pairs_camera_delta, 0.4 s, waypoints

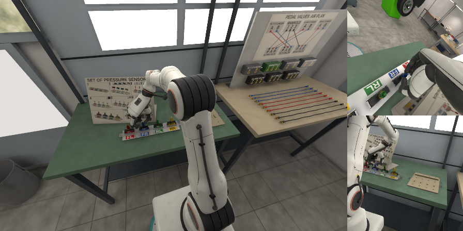R -191 60 765, 0 72 69, -75 46 -48, 7, tips 25 46 154, 25 87 157, 9 62 105, -14 58 93, -30 56 84. Base. Camera 1492, 0 -72 -70

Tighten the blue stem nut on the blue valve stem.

position x=+0 y=+1 z=-1 rotation rx=+0.0 ry=-3.3 rz=-3.2 grip=-7 thumb thumb_x=+0 thumb_y=+5 thumb_z=+1 index index_x=+1 index_y=-5 index_z=+0 middle middle_x=+0 middle_y=+0 middle_z=+0 little little_x=+0 little_y=+0 little_z=+0 | base forward=+0 left=+0 turn_left=+0.0
